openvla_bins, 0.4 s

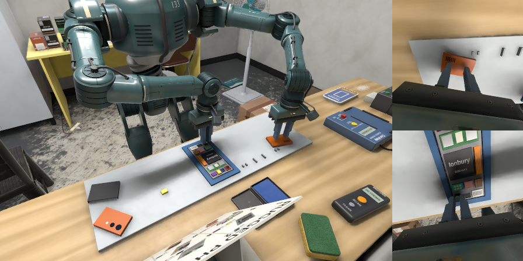R 34 29 763, 0 79 61, -86 31 -40, 12. L 306 15 777, 0 79 61, -97 16 -20, 29. Base. Camera 533, -1 -79 -61

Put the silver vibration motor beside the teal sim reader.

128 131 129 132 127 129 20 128 128 128 128 129 129 161 128 128 128
